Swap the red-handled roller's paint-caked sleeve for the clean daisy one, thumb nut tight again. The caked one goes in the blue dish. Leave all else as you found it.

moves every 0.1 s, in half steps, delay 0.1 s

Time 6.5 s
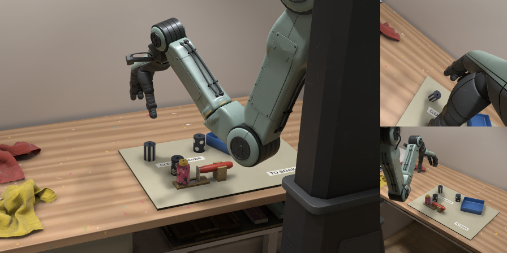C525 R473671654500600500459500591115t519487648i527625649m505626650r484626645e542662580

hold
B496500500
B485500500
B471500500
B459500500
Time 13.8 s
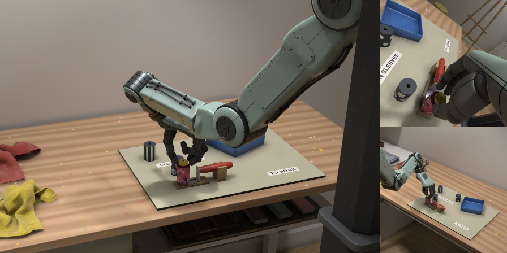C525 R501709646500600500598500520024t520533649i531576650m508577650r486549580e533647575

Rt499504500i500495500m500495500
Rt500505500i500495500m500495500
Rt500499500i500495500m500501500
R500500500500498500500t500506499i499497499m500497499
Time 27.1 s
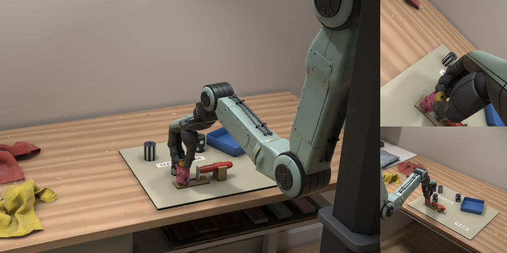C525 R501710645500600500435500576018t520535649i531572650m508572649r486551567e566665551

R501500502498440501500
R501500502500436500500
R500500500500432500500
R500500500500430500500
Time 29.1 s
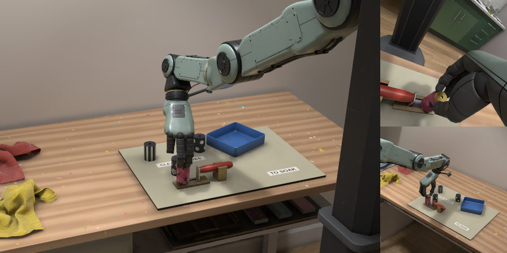C525 R501709646499600500509500400017t520536649i531572650m509572650r486552567e534621607

hold
Rt499507498
Rt500503499i500498499m500498499
R500500500500502500500t501500500i500501500m500500499
R500500500500506500500t500499500m500501500
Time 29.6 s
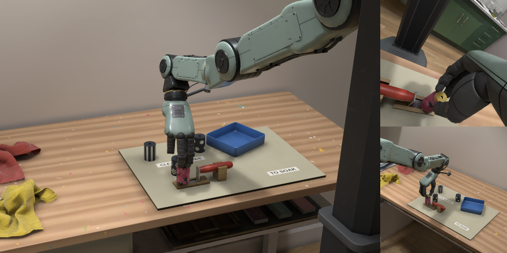C525 R501709645500600500509500400019t520535649i531573650m509572650r486552567e534621607

R501500502500522500500i500501500m500501500
R500500500500542500500t500499500i500501500m500501500
R502500499500558500500t500498500i500502500m500502500
R502500499500570500500t500496500i500504500m500504500
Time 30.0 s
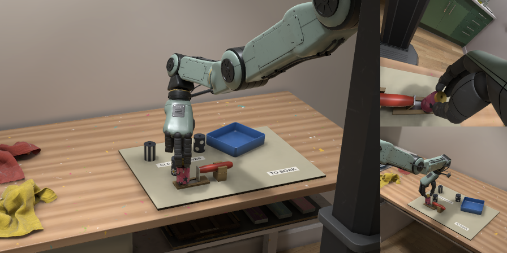C525 R501709646500600500481500402022t519533649i531575650m509575650r486552567e540629603

R500500500500574500500t500497500
R500502500501574502500t500499500i500504500m500503500r500499502
R500502500501574502500t500502500m500502500r500498506
R502502499498576501500r500499506
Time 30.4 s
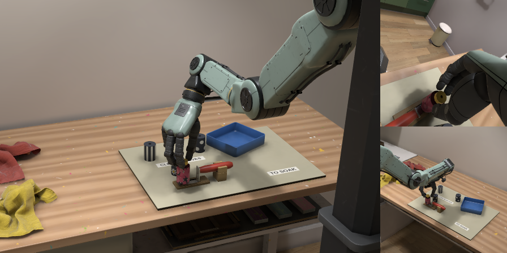C525 R501709646501600500431501428029t519531649i531579650m509579650r486551570e551644592

R502500499500576503500r500499507
R500500500501574502500r500499506
R500502500500574500500r500498505
R500502500500574500500r500499503
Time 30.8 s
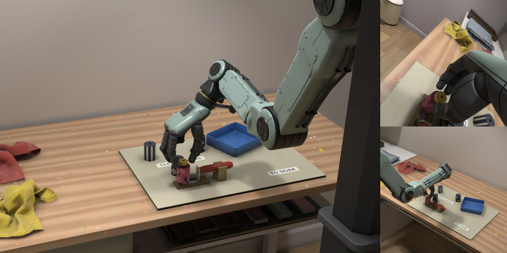C525 R501709646500600499401500484028t519532649i531580650m509579650r486548579e560655577

R502502499501574502500
R499500498503574500500
R499500498502572499500
R500500500502568499500
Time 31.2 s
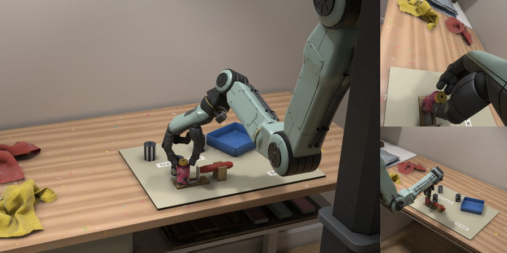C525 R501709645500600499405500533028t519533649i531580650m509579650r486548580e564662562

R500502500503564500500
R500502500503562500500
R500502500500560500500
R498502501500560500500
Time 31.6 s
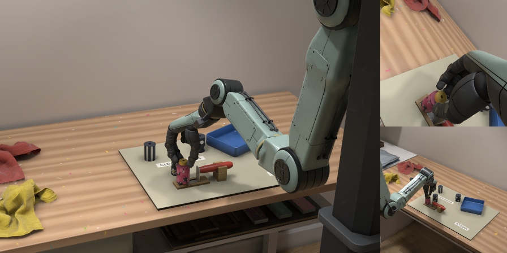C525 R502709645499600499436500577028t519533649i531580650m509579650r486548580e566664552

R500502500502558499500
R499500498502558499500
R499500498500558500500
R500502500499558498500
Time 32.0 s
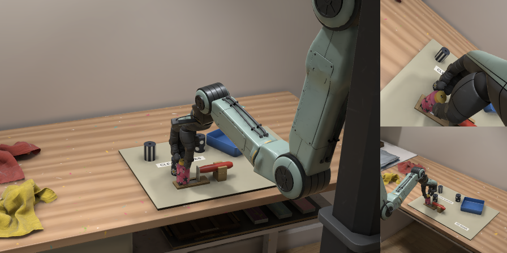C525 R501709645499600500470500595028t519533649i531580650m509579650r486548580e565665548

R498502501500560497500
R498500501502564499500
R497500500500568500500
R499500498499570498500
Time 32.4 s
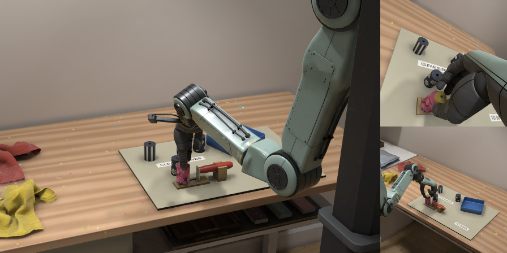C525 R501710645499600500518500598028t519533649i531580650m509579650r486548580e559663552

R500500500499572498500
R498500501499574498500
R498500501499576498500
R497500500499576498500
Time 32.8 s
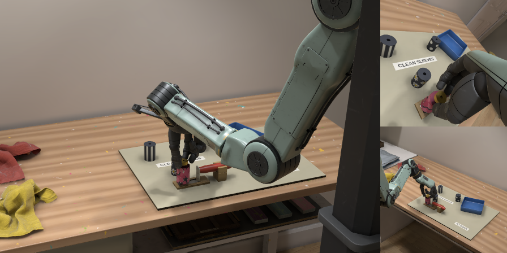C525 R501710646499600501573500568028t519533649i531580650m509579650r486548580e547658560

R500500500497576500500
R500500500497574500500
R500500500497562500500
R500500500497544500500
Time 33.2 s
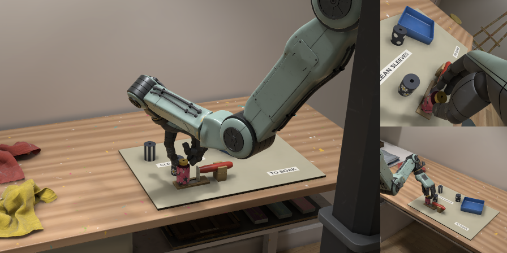C525 R501710646499600501596500529028t519533649i531580650m509579650r486548580e535650572

R500500500497526500500
hold
hold
hold
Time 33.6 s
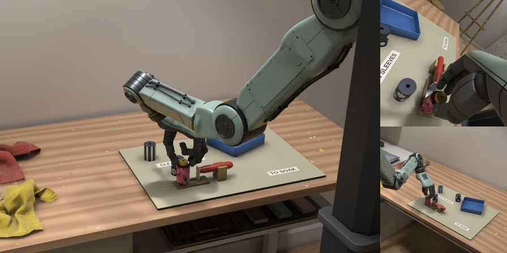C525 R501710645500600500598500517028t519533649i531580650m509579650r486548580e533647575

Rm499499500
Rt500504500i500496500m499496500
Rt500505500i500495500m500495500
Rt500505500i500495500m500495500
Rt500499500i499495500m500495500
R503500500500498500500i499495500m500499500
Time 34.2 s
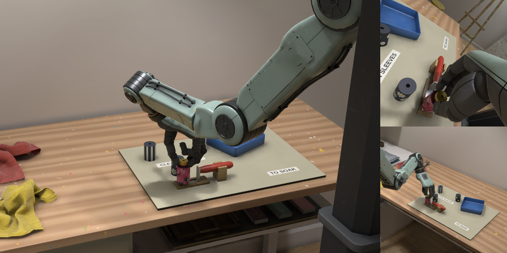C525 R501710645500600500598500517020t520536649i531575650m508575650r486548580e533647575

R501500502500492500500t500504499i499499500m500498499
R500500500500474500500t501511498i500500499m500498498r500500497
R499500498500456500500t501512498i500500499r500500496
R502500499502440499500i500497499m500497499
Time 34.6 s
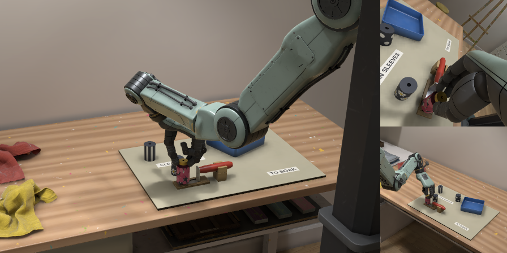C525 R501710646500600500595501531018t520536649i531574650m508574650r486548578e536651571

R503500500503430500500i499495499m500495499r500500497
R502500499501426502500m500495498r500500497
R500502500500426500500t499508498r500500497
R500502500500426500500r500501497
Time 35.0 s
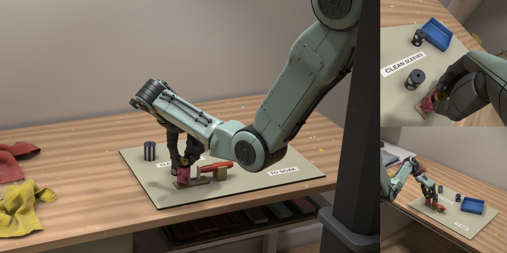C525 R501710645500600500566500575018t520537649i531574650m508574650r486548574e548659559

R500500500501426502500r500501497
R500500500501428502500
R500500500501430502500r500501497
R500502500501434502500
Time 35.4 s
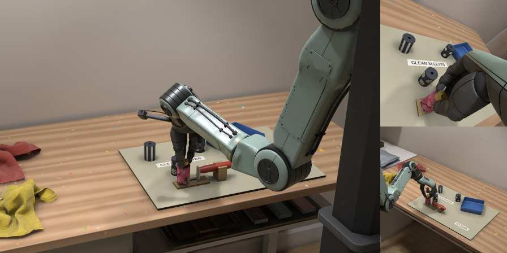C525 R501710645500600500517500599018t520537649i531574650m508574650r486549570e559664551

R501502502501438502500
R501500502498440501500r500502499
R500500500498440501500
R500500500501442502500
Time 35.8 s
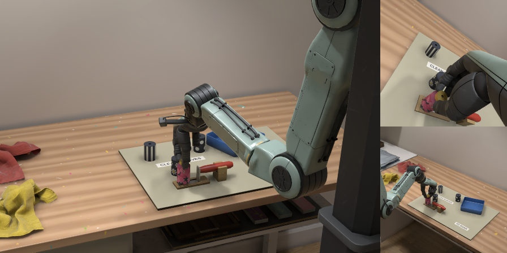C525 R502710645500600500470500595018t520537649i531574650m508574650r486551568e565665549

R500500500501442502500
R500500500500442500500
R500500500498442501500
R500500503498440501500
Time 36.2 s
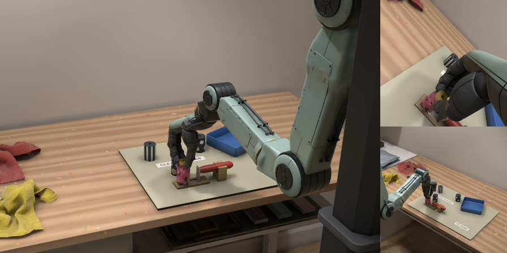C525 R502710645500600500432500573018t520537649i531574650m508574650r486552568e566664552

R500500503500438500500
R500502500500434500500
R502502499500430500500
R500500500499426498500
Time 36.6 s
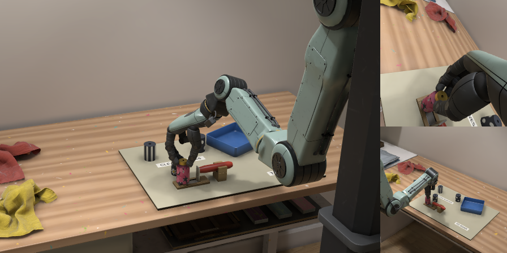C525 R501710645500600501405499532018t520537649i531574650m508574650r486552568e564662563

R500500500499424498500
R501502502497426500500
R500500500499426498500
R500500500499424498500
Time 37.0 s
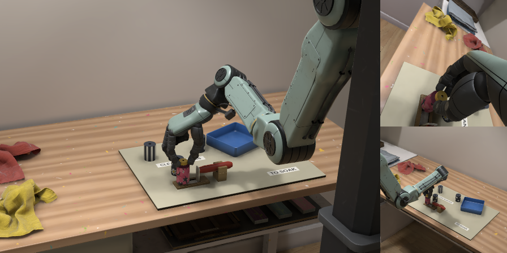C525 R501710646499600501403499477018t520537649i531574650m508574650r486552568e559654579

R500500500499424498500
R500500500499426498500
R500500500499426498500
R500500500500424497500
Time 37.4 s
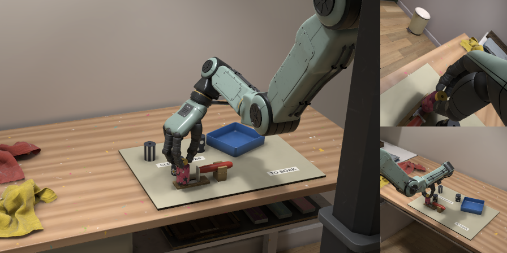C525 R501710646498600501431499428018t520537649i531574650m508574650r486552568e551643594

R502500499500424497500
R500500497500426497500
R500500500500426497500
R500500500500436497500t499509497m500497499
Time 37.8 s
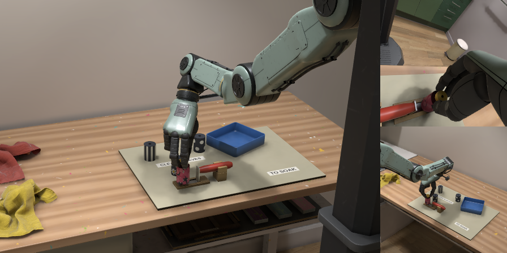C525 R501710646498600500481500402018t520537649i531574650m508574650r486552568e539628604

R502500499500454497500
R502500499500474497500
hold
hold
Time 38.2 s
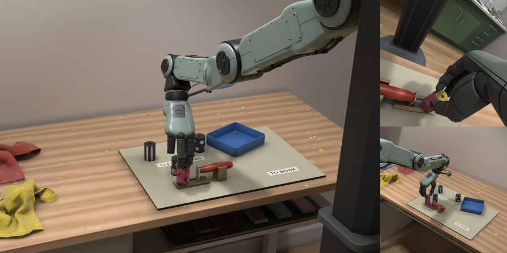C525 R501710646499600500510500401018t519537648i531574650m508574650r486552568e534621607

hold
R500500500
Rt500506499i500497499m500497499
Rt500502500i500499500m500499500
Rt500499500i500501500m500501500
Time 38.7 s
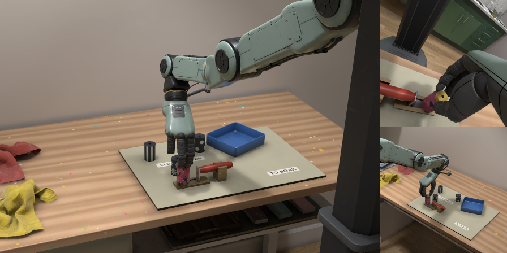C525 R501710646499600500510500400018t519537649i531574650m508574650r486552568e534621607

R500500500500502500500
R500500500500508500500i500501500m500501500
R500500500500524500500t500499500i500502500m500502500
R502500499500542500500t500497500i500504500m500504500
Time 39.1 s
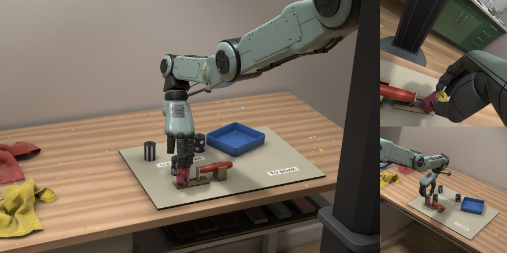C525 R501709646500600500505500400021t519536649i531576650m508576650r486552568e536623606

R502500499500558500500
R500502500500570500500i500503500r500499503
R500502500500574500500i500501500r500498506
R502500499501576502500t501500500r500499506
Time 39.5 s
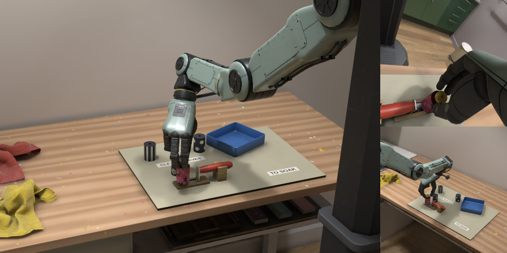C525 R501710646501600500459500409028t518533649i531580650m508580650r486551569e546637598

R500500500501576502500r500499506
R500502500500574503500r500499505
R500502500500574503500r500498505
R502500499500576500500
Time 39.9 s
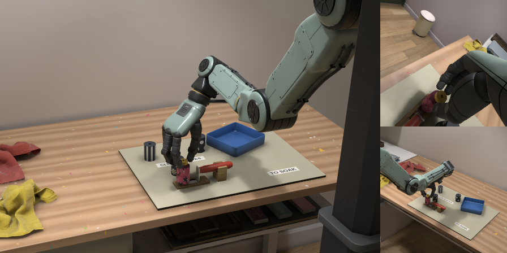C525 R501710646500600500413500451028t519533649i531580650m508580650r486549578e556650585

R502500499500576500500
R499502498501574502500
R500502500501574502500
R500500500500574500500
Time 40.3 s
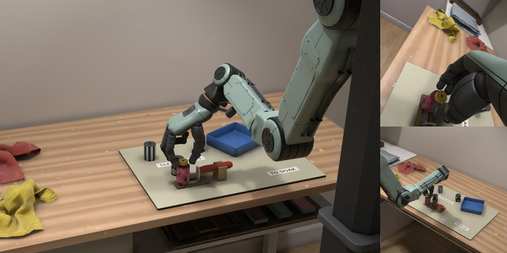C525 R501709645500600500400500500028t519533649i531580650m508580650r486548579e563659569

R500500500502570499500
R500502500502568499500
R499502498503564500500
R500502500503562500500
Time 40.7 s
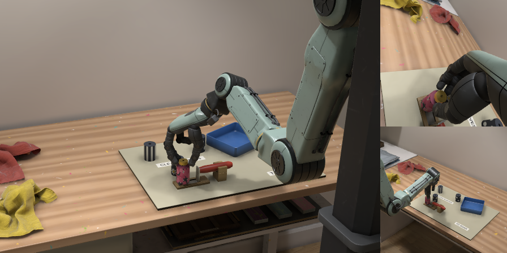C525 R502709645500600499414500551028t519533649i531580650m508580650r486548579e566664555

R500502500502560499500
R498500501502558499500
R498500501502558499500
R497502500500558500500
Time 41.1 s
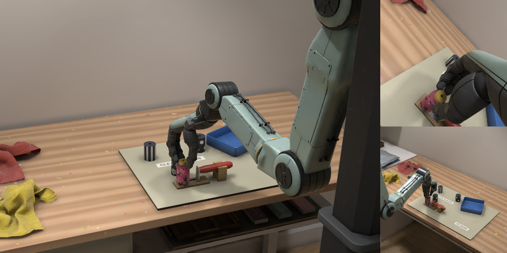C525 R502709646499600500446500584028t519533649i531580650m508580650r486548579e566665549

R499502498500558500500
R500500500502558499500
R500500500500560497500
R500500500499564498500
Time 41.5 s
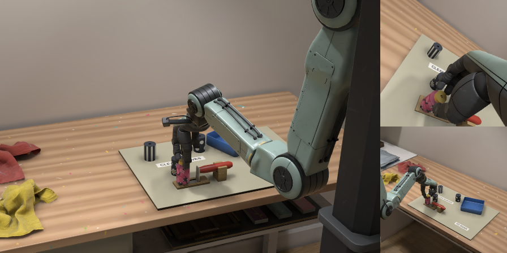C525 R502709646499600500487500599028t519533649i531580650m508580650r486548579e562664549

R498500501500568500500
R497500500500572500500
R497500500499574498500
R498500501499574498500
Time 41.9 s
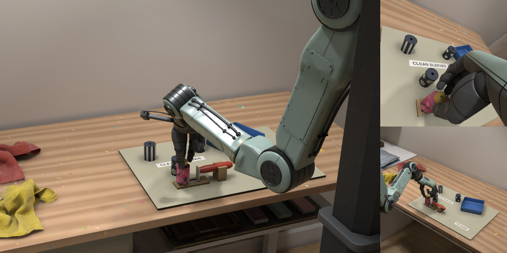C525 R501709645499600501539500592028t519533649i531580650m508580650r486548580e553661556

R500500500499574498500
R500500500497576500500
R500500500497576500500
R500500500497574500500
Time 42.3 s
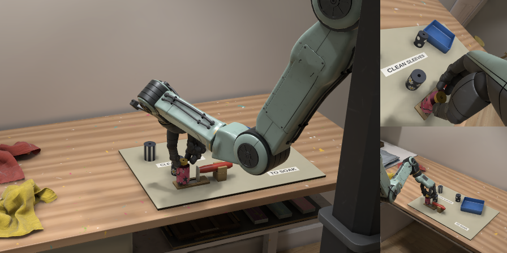C525 R502710646499600501583500556028t519533649i531580650m508580650r486548580e540654567

R500500500499560498500
R500500500496542498500
R500498500497524500500
R500498500
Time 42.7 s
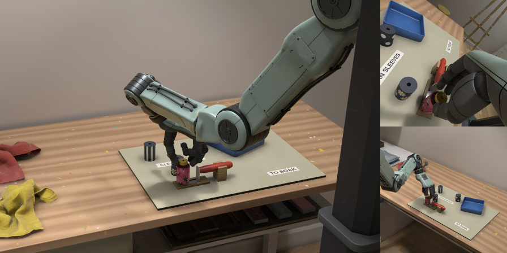C525 R502710646500600501598500519028t519533649i531580650m508580650r486548580e533647575

hold
hold
Rt500501500i500498500m500499500
Rt500504500i500495500m500495500
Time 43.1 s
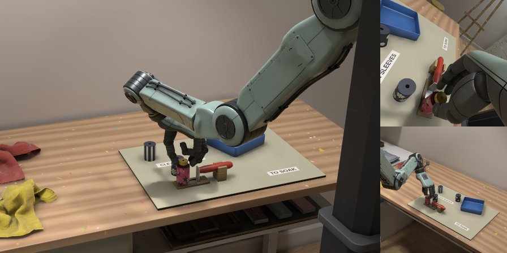C525 R501710646500600500598500517027t519533649i531579650m508580650r486548580e533647575

Rt500505500i500494500m500495500
R500500500t500499500i500494500m500494500
R500500500500498500500t500498500i500494500m500494500
R500500500500492500500t500503499i500498499m500499499
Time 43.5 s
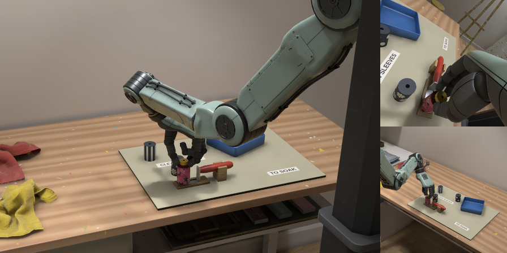C525 R502709646500600500598500518021t519533649i531572651m508573651r486548580e533647575

R500500500500474500500t501510498i499499499m500499499r500500498
R500500500500456500500t501513497i499498498m500499498r500500496
R500500500500440500500i499497499m500497499
R500500500500430500500t500509498i499495499m500496498r500500496
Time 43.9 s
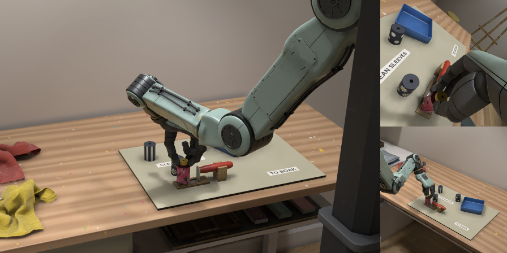C525 R501710646500600500588500547018t520537648i531574650m508574650r486548576e539653568

R502500499501426502500r500500497
R502500499501426502500t499508498r500500497
R500500500501426502500r500501497
R500500500501426502500
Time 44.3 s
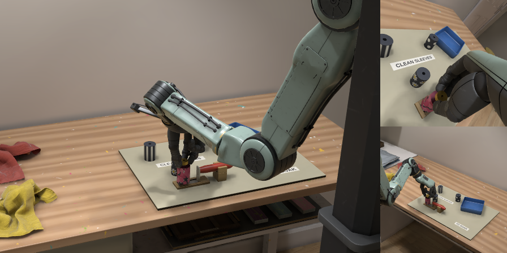C525 R501710645500600499549501587018t520537648i530573650m508574649r486549572e551661557

R500500500501428502500r500501497
R501500502501428502500
R500500500501432502500r500501497
R500500500501438502500
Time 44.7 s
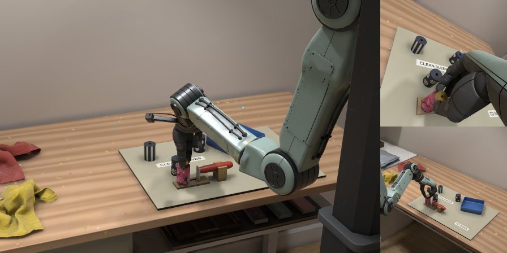C525 R501710645500600500497500600018t520537648i530573650m508574649r486550569e562664550

R500500500501440502500
R500500500500440500500t498508498r500501499
R501500502498440501500
R501500502498442501500
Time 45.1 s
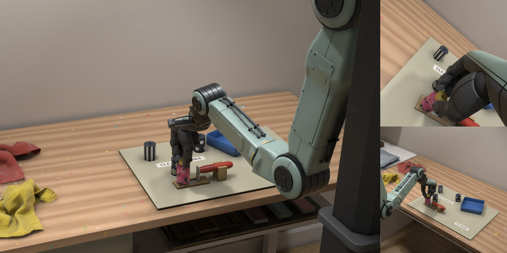C525 R501710645500600500453500588018t520537648i530573650m508574649r486551567e566665549

R500500500500442500500
R500500500500442500500
R498500501498440501500
R500500500498438501500
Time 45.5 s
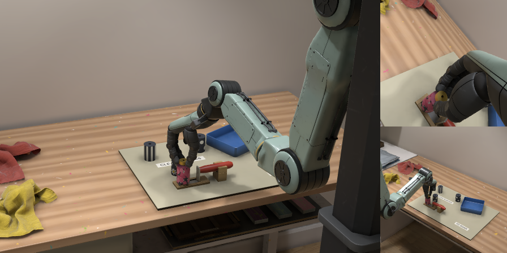C525 R501710645500600500419500559018t519536648i530573650m508574649r486551567e566664555

R501500502500434500500
R501500502500430500500
R500500500498426501500
R500500500497424500500
